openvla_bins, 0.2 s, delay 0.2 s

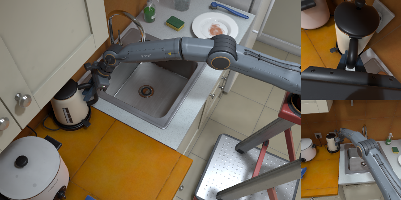R -294 -18 1408, -54 60 59, -30 -79 53, 24. Camera 2189, 1 -56 -83

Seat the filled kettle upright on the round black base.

128 128 128 128 128 128 95
